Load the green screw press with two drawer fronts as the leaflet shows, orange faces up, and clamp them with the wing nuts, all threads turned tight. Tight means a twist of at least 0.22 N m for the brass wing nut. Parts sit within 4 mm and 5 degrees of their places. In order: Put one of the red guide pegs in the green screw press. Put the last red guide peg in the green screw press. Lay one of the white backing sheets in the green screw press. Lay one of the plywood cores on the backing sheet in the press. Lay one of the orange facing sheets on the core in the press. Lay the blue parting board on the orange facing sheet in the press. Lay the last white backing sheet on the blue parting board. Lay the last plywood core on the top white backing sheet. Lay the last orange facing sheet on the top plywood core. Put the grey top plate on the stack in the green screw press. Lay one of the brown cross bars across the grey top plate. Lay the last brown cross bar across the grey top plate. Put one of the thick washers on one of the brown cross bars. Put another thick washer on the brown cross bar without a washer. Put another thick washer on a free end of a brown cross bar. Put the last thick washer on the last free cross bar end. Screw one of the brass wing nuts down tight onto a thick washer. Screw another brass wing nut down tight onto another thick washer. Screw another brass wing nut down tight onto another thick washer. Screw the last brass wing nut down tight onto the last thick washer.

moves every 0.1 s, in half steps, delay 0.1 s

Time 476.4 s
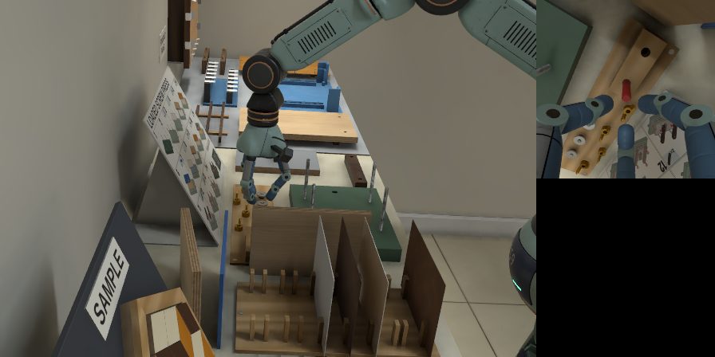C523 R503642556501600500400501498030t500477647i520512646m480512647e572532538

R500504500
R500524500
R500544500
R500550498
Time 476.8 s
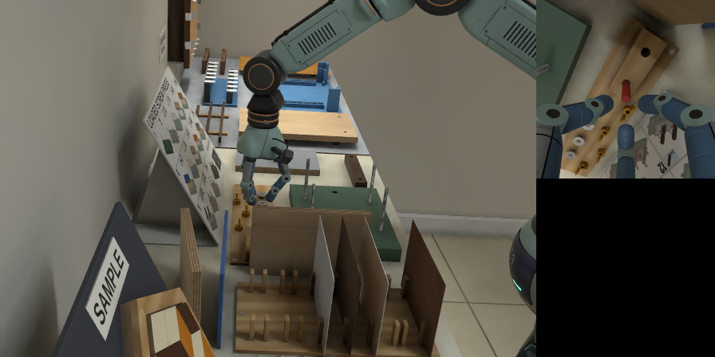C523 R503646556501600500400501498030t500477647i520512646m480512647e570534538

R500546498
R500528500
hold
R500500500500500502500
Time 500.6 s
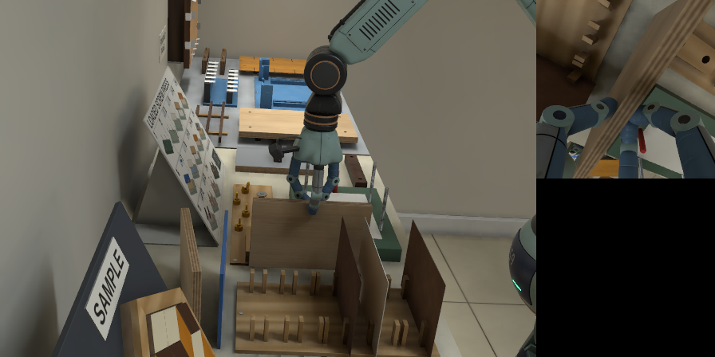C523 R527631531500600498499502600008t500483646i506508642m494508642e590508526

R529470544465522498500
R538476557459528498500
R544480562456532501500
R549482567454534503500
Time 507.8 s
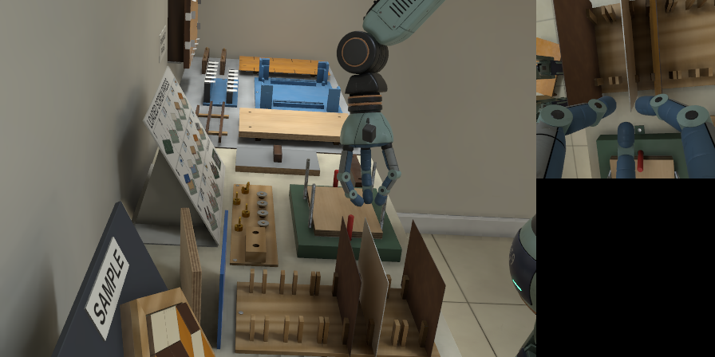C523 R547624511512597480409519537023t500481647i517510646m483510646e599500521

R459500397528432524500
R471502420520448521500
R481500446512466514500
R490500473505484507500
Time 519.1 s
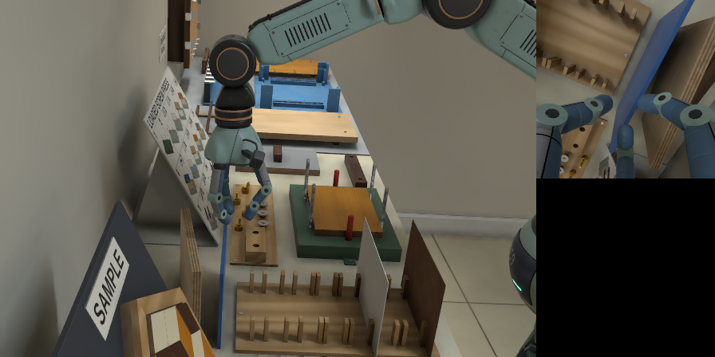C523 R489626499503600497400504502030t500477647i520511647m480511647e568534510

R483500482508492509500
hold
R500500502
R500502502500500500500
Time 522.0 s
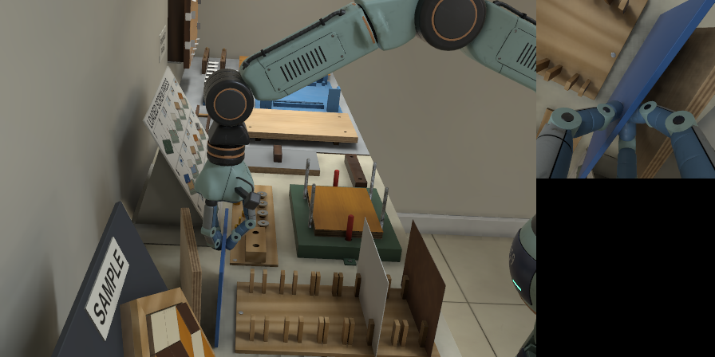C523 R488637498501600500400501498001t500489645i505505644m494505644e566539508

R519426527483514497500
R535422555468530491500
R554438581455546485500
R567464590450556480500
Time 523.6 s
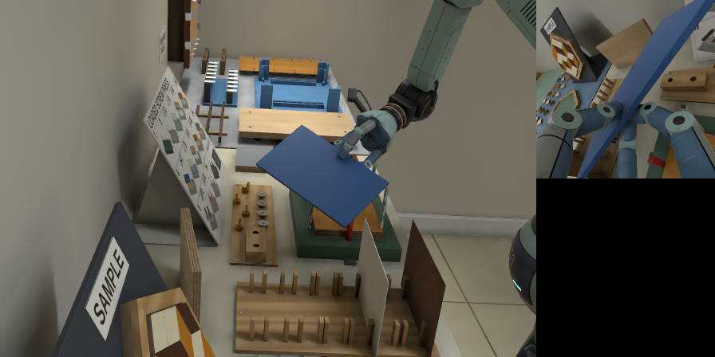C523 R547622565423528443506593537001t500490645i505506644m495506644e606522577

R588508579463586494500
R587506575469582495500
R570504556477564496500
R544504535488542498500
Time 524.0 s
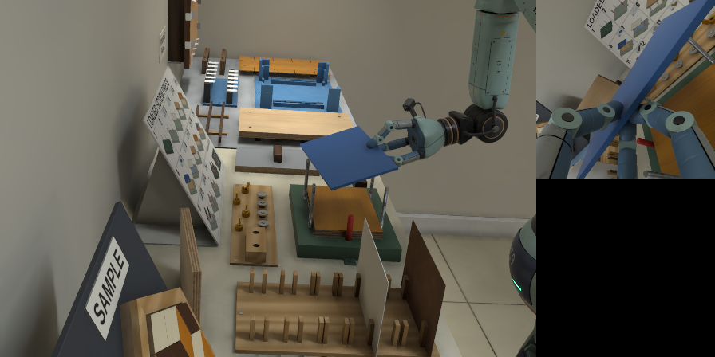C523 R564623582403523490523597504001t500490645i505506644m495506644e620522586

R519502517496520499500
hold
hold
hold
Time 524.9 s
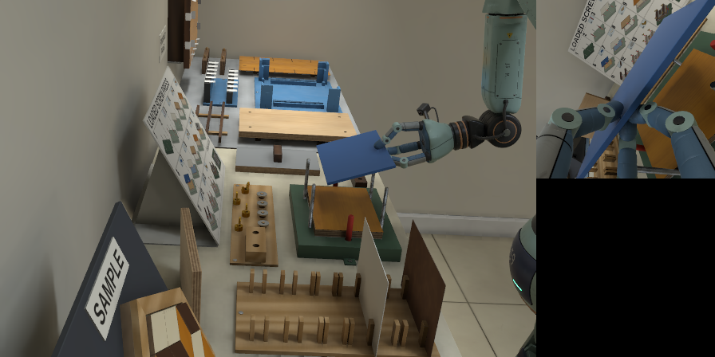C523 R564628583404529498529596502001t500490645i505506644m495506644e618524586

R483562495502500486500
R491562497500500490500
R498560498501500492500
R502550500
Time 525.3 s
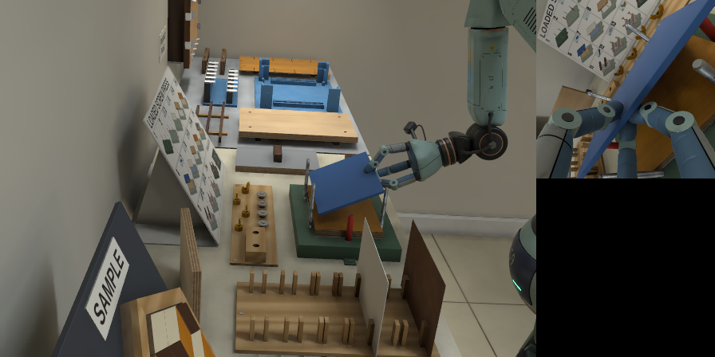C523 R562642583407537498537593502001t500490645i505506644m495506644e612532589

R502540498
R504536497500500498500
R504534499
R504534501t500523485
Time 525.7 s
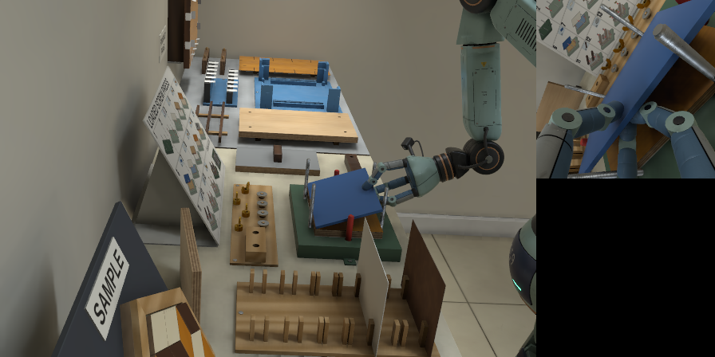C523 R563650582408538498538592503001t500490645i505506644m495506644e610541593

R504534501
R504522499
hold
hold
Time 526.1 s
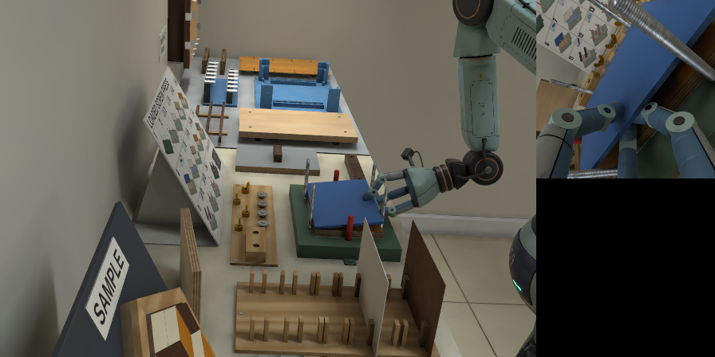C523 R563655582408538498538592502001t500490645i505507644m495506644e610546595

hold
R504500501t500517490i481486484m520486484
R510500500t500506497i493495495m507495495
R518496499t500499500i501500500m499500500
R526494500t500497500i503501500m497501500
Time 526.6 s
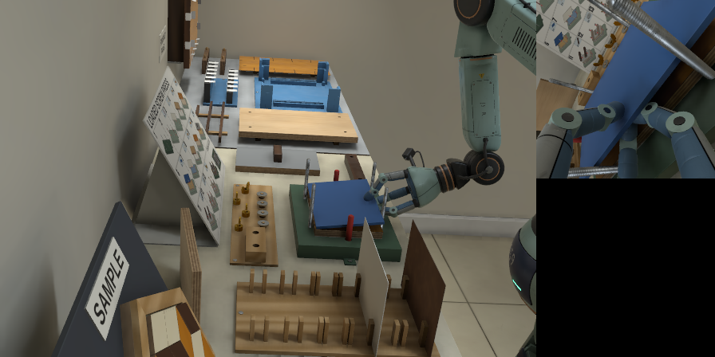C523 R565655582408538498538592502005t500488646i506508645m494507645e612546596

R535492501t500497499i503501499m497501499
R533492501i502501499
R516496501t500499500i502501500m498501500
Rt500499501i504501501m497501501
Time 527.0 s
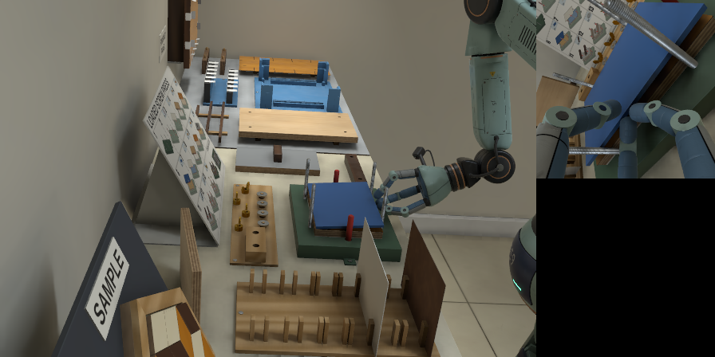C523 R571654583408539498539592502010t500486645i509509644m491508644e618544598

R500500500t500498502i505500502m496500502
Ri505500502m496500502
R502496500t500495500i506501501m494501501
R512478500t500496500
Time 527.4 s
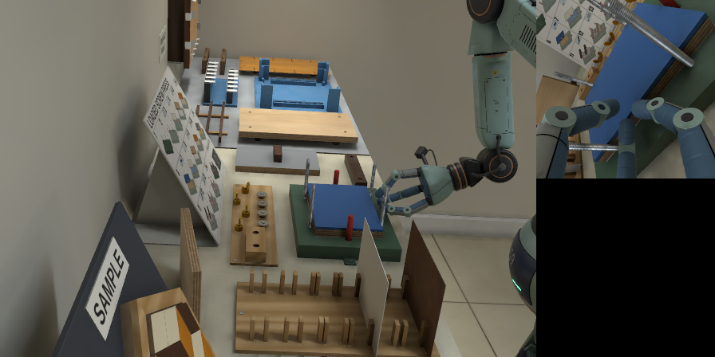C523 R571654583408539498539592502016t500484647i513509646m487509646e618544598

R522456500502498500500
R523444492508482497500
R515442481512462496500
R505442467517446493500
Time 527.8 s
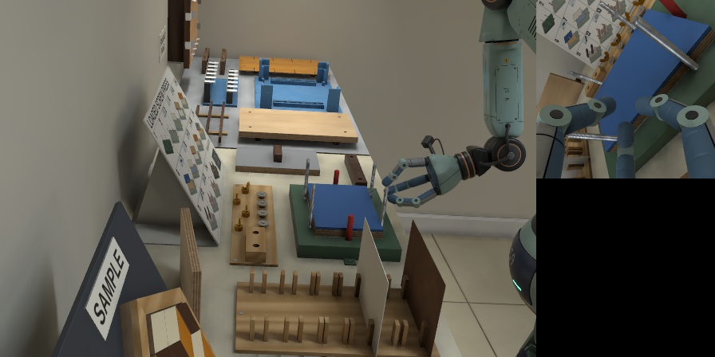C523 R575642580409540488539591512023t500480646i517510646m483510646e625531594

R494442452523438492500
R486444439527430494500
R479452431531424493500
R471462422533418491500
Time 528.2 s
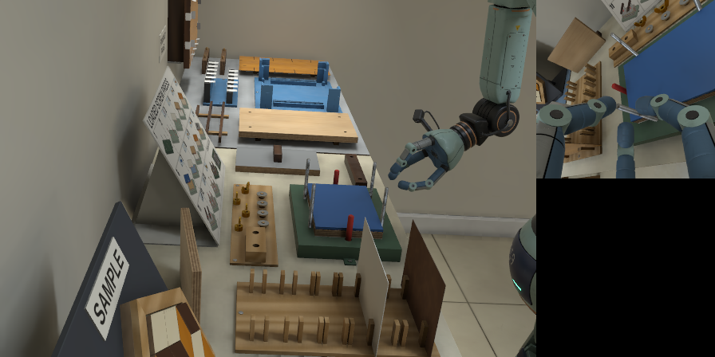C523 R573631567427551455528583548023t500480646i517510646m483510646e621514578

R466472414535414488500
R461482411537412490500
R461488407539412492500
R465490408538418496500
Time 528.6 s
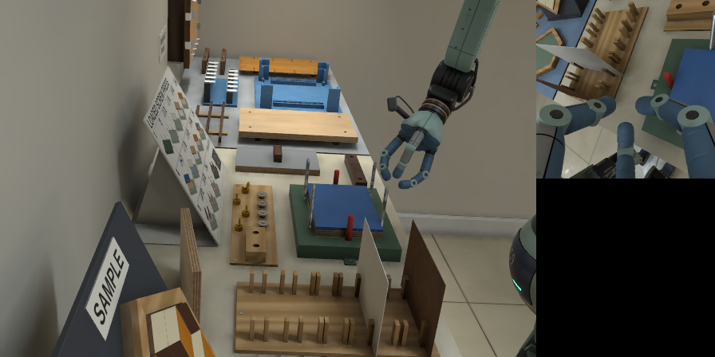C523 R568628550463569437498567574023t500480646i517510646m483510646e610504557

R468490412536420498500
R468492412537420502500
R467494410537422504500
R469492410536424508500
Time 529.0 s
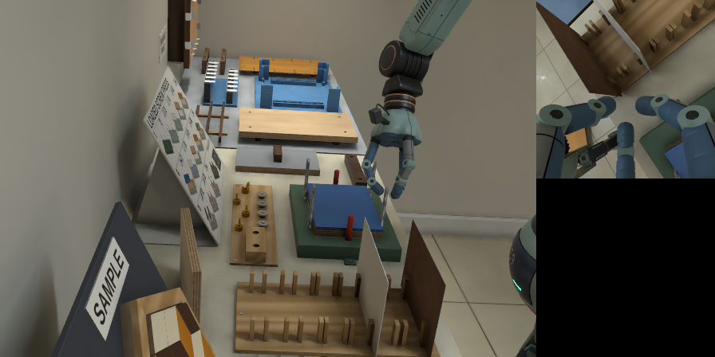C523 R562626531499586449451545575023t500480646i517510646m483510646e604500537

R469492408536426512500
R469492406535426517500
R468492402534422521500
R472494403530426522500
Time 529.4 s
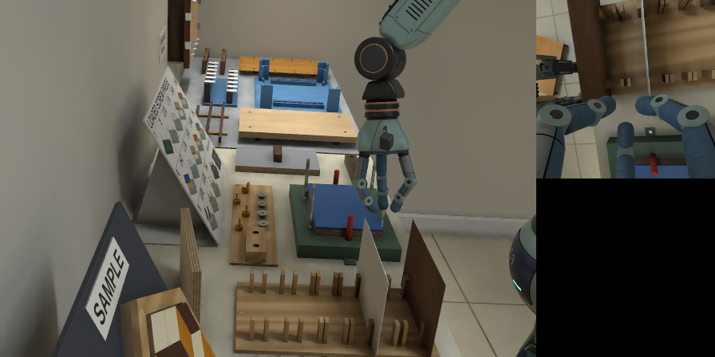C523 R556625512511597478413520544023t500480646i517510646m483510646e604498520

R473494405526430522500
R480496426517448519500
R486498452510464515500
R495500479505482507500
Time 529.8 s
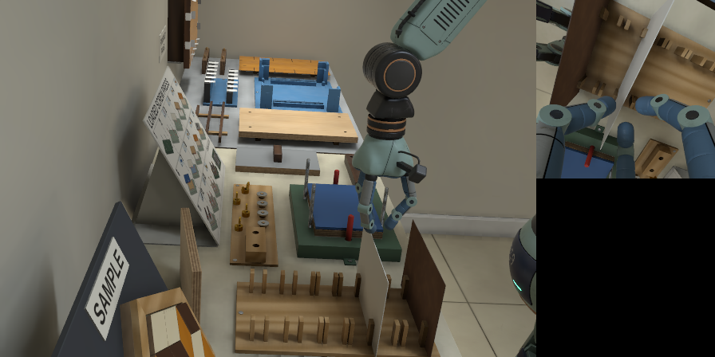C523 R550624494501600500400501500023t500480646i517510646m483510646e606497509

R499500492
R500500500
hold
hold
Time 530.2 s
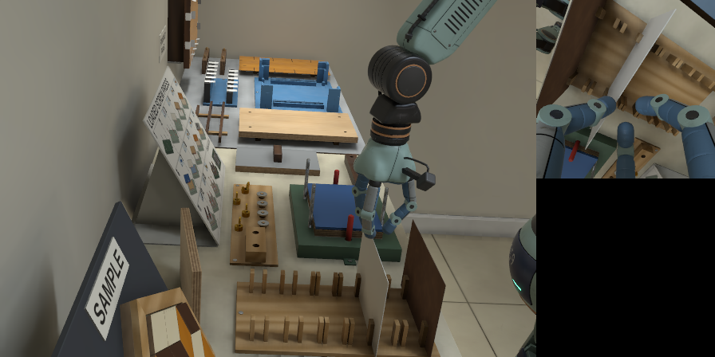C523 R550624493500600500400500497023t500480646i517510646m483510646e606497508

hold
hold
R500500502
hold
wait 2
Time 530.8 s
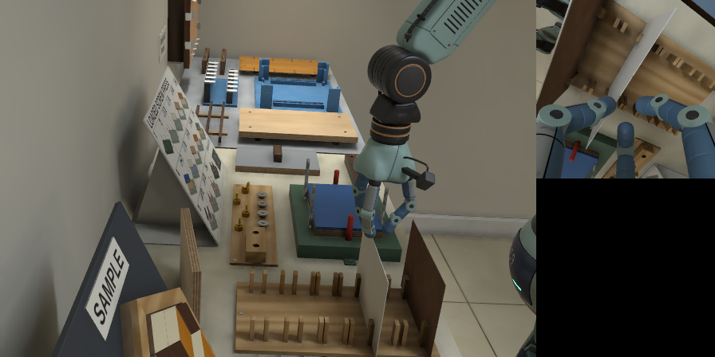C523 R550624493500600500400500497023t500480646i517510646m483510646e606497509

R504526501
R507550505500502500500
R505556503
R502548502
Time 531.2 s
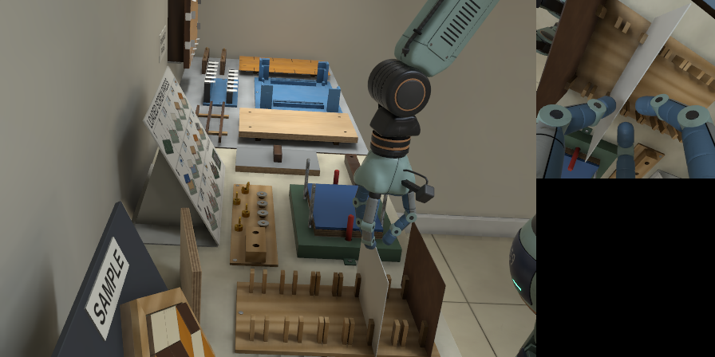C523 R551633494500600500400500498023t500480646i517510646m483510646e601500507

R502530502
hold
R500500500
hold
hold
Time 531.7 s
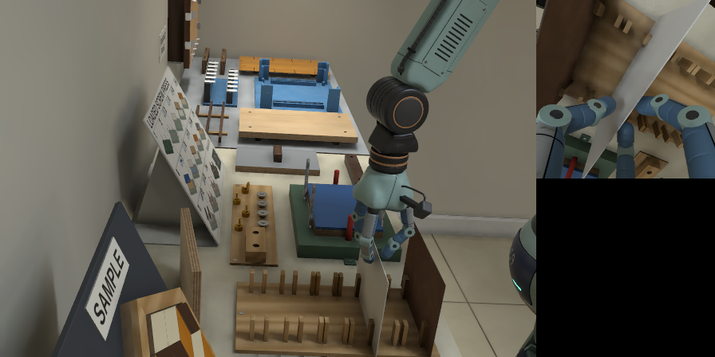C523 R551636494500600500400500498023t500480646i517510646m483510646e598502507

hold
hold
R500498498
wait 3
R500502500t500505500i497498500m504498500
hold
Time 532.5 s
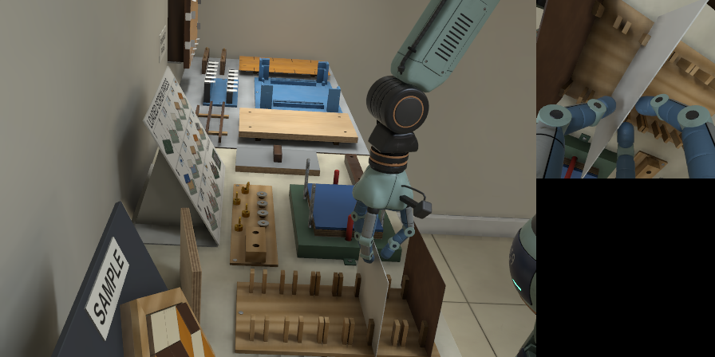C523 R551636494500600500400500498022t500481646i517510646m483510646e598502507

R500502500
Rt500505500i497498500m504498500
Rt500504500i497498500m504498500
Rt500504500i497498500m504498500
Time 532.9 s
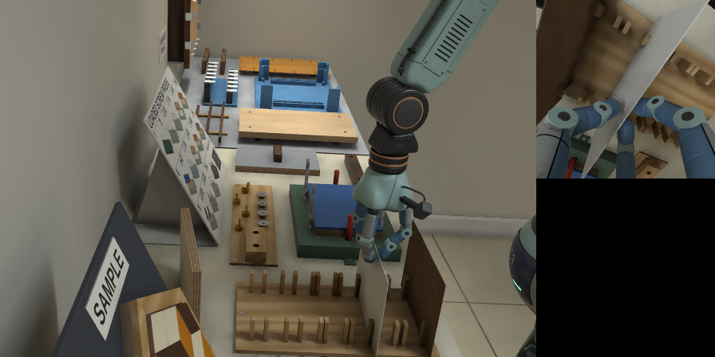C523 R551636494500600500400500498011t500488646i513507646m489507646e598502507

Rt500505500i496498500m504497500
Ri496498500m504497500
Rt500505500i496498500m504497500
Rt500499500i496497500m505497500
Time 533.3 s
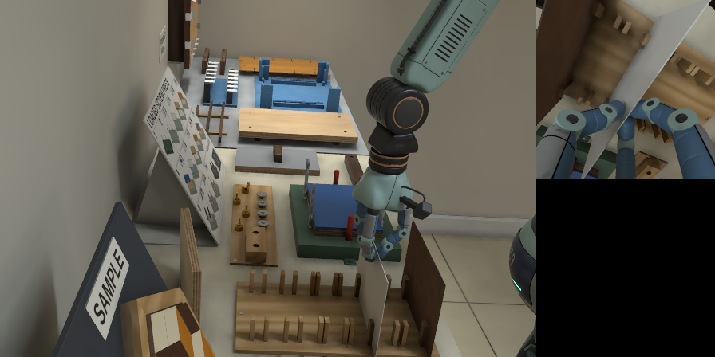C523 R551636494500600500400500498004t500491647i509506647m492505647e598502507

Rt500501499i500499500m503497499
Rt500507496i493495496m508494495
R500498500t500515492i487492490m514491489
R500492500t500519489i481489486m518488485
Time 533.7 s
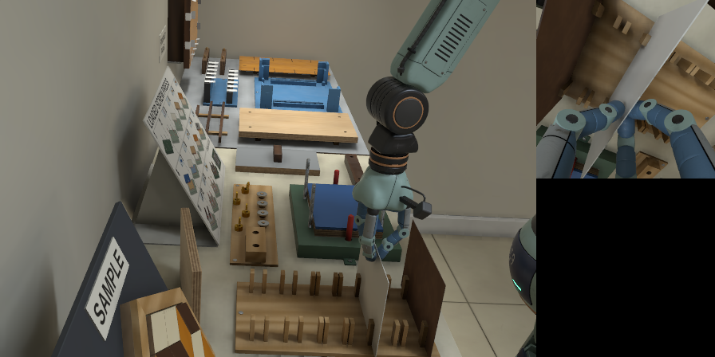C523 R551636494500600500400500498000t500492646i507504646m494504647e598502507

R500472500t500517490i483490487m517488486
R500450500
R500436500i484489489
R500430500t500516491i483490488
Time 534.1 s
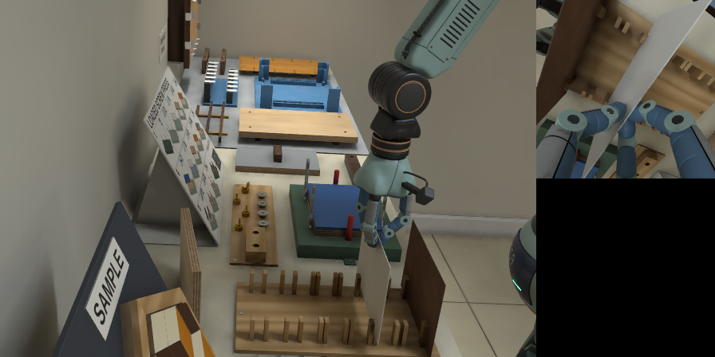C523 R551627494500600500400500498000t500493646i506504645m495504646e605498508

R498428500
R499432504498504498500
R502454522490522489500
R501480544479542483500
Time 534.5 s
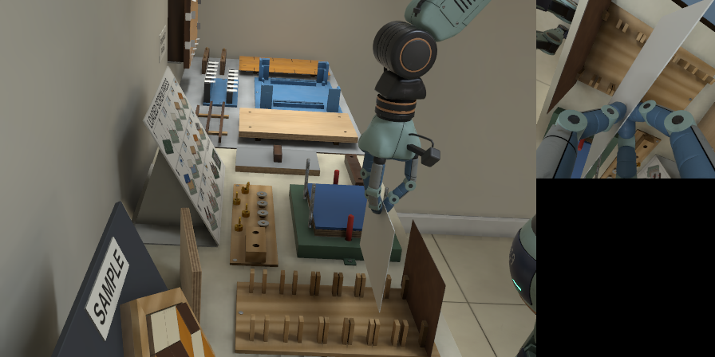C523 R551613496502600497400502505000t500493646i506505645m495504646e613493512

R502498577472558480500
R504504601470568478500
R507506608471568480500i483489488m516487487
R510508610469568485500
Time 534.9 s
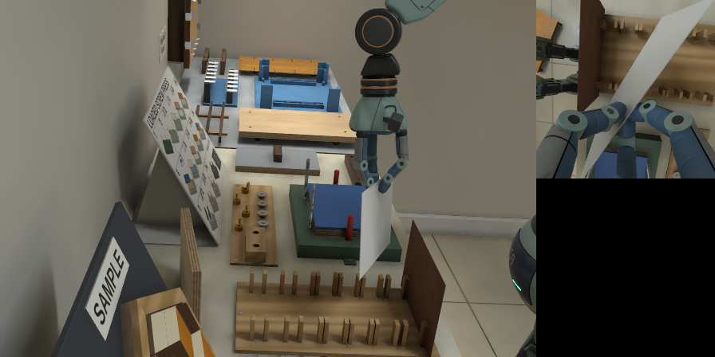C523 R552613514510596472415522547000t500493646i506505645m495504646e609495523

R514508609468570489500
R515510605465572494500
R517510603463574496500
R520512600459576497500
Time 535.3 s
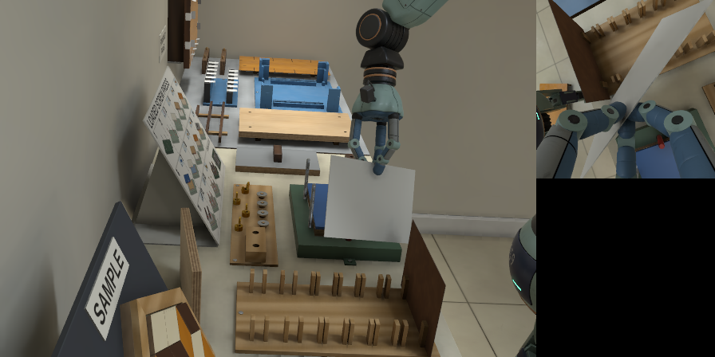C523 R555615539488582443457547577000t500493646i506504645m495504646e609498539

R521514594457578499500
R522516586456578503500m515486488
R523518577452578506500
R522518571452578506500
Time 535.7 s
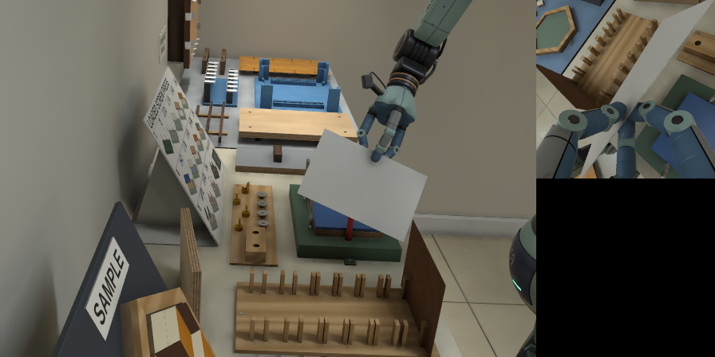C523 R558618556450559436500574568000t500493646i506504645m495504646e612504558

R521518566453578508500
R522518561455576509500
R524518559457572511500
R524518561459572511500
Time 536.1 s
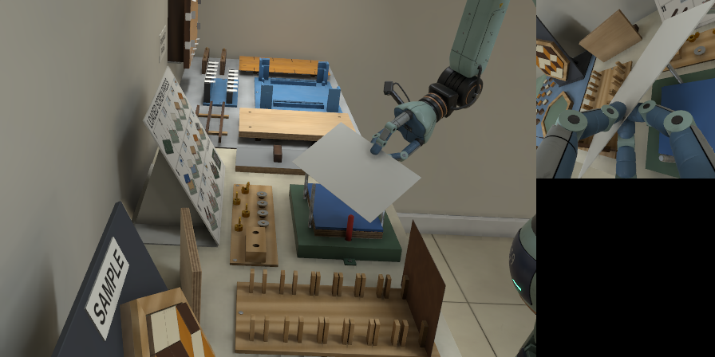C523 R561620569419538455522591536000t500493646i506504645m495504646e618513575

R524518561467568511500
R525518557471566511500
R521516545479552507500
R515512532489536506500
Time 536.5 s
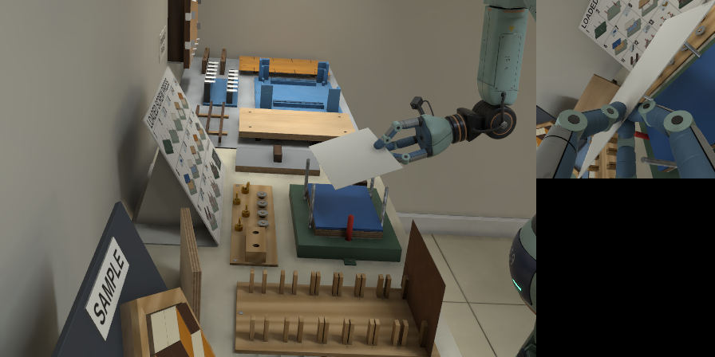C523 R566624582404525490525597504000t500493646i506504645m494504646e622521586

R509506517494518503500
R503502506498506500500
hold
hold
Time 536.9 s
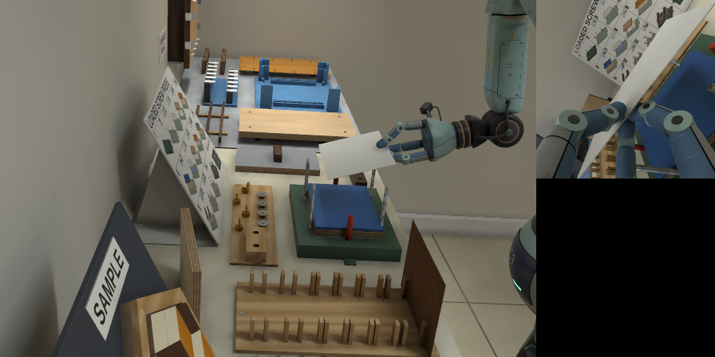C523 R567625585403524498524597500000t500493646i506504645m494504646e622523587

hold
hold
R487518494503498491500
R476540492505496483500t501516491m514485488
R477552494505496483500
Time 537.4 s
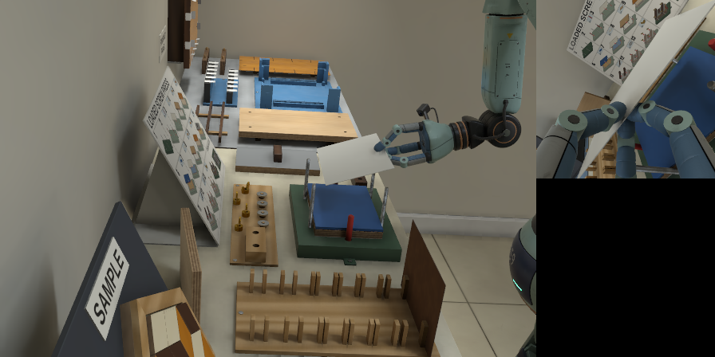C523 R565629584405530497530595502000t500493646i506504645m494504646e619523586

R483560497504498485500
R491560497502500488500
R498554498501500492500
R500546500499500496500
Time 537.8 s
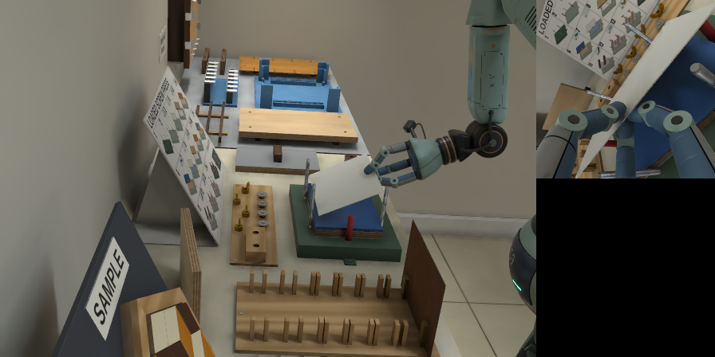C523 R562642583408538496538592504000t500492646i506504645m494504646e613531589

R504538499
R504534499502500498500
R506534499
R506534499
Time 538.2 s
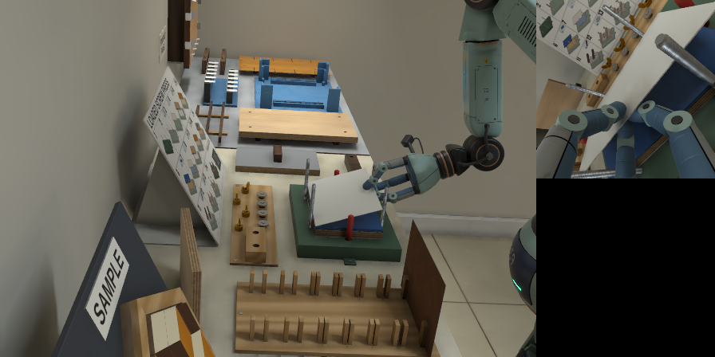C523 R563650583408539496539592505000t500492646i505504645m494504646e612539593

R504530501
R502520502
hold
hold
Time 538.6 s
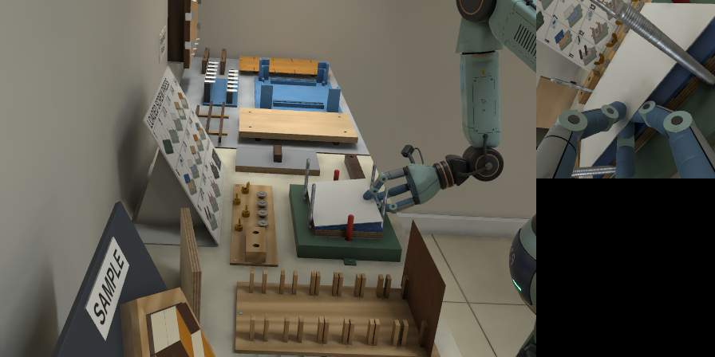C523 R564654583408539496539592505000t500493646i505505645m494504646e611544595

Rt501516490i484488487
Rt501512493i488491491m512490491
R504498499t500504498i496497497m504496497
R510498500t500499500i501501500m499500500
R518496501t500497500i503501500m497501500
R524494500t500495500i504502500m496502500
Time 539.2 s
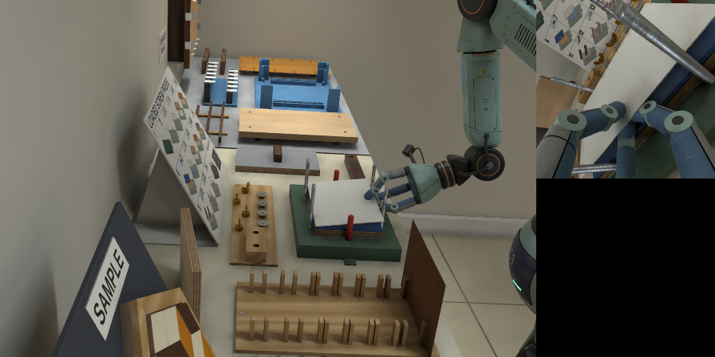C523 R566654583408539496539592505003t500490647i507506646m492505647e613543596

R530494499t500494499i506502500m494503499
R528496499t500495500i506502501m495502500
R518498501t500498500i503500501
R506498501
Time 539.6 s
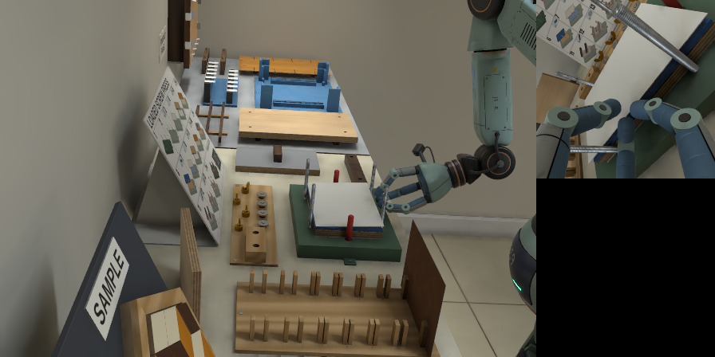C523 R571653583408539497539592505014t500485646i513508646m488507646e619542598

hold
hold
R512476502t500494500i506503500m494503500
R523454502500498500500t500486500i512507500m488507500
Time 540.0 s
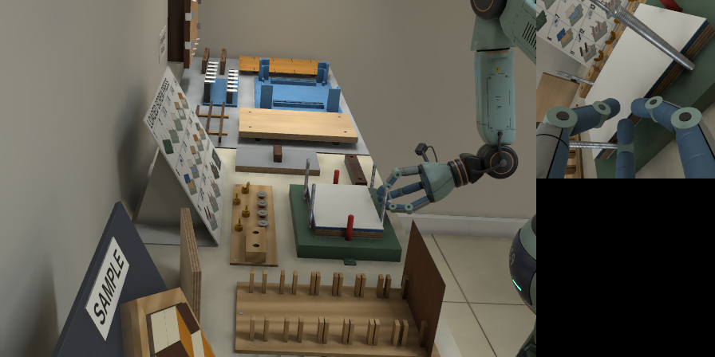C523 R572650583408540497539592505016t500484646i513508646m486508647e620540597

R521444491501484504500
R512444474502466510500
R501444457506452511500i504502500
R487444443508442511500
